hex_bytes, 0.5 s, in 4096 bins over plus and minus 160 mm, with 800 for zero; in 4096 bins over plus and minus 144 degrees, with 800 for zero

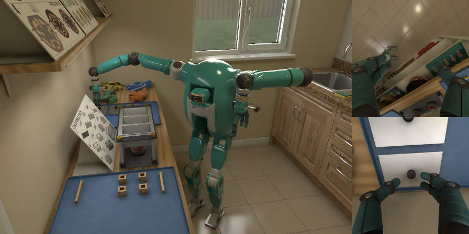R -579 703 1715, -1 100 -1, 15 -1 -99, 42, tips 0 -30 145, 12 29 147, -12 29 146. L 293 571 1052, 0 100 -1, -57 -1 -82, 100, tips 0 59 145, 12 -58 147, -12 -58 147. Base. Camera 775, -1 43 90, 100 1 0

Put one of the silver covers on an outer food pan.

810804978800800800AB7800800800800800800800800800800800800800800800342800800800800800800800800800800800800
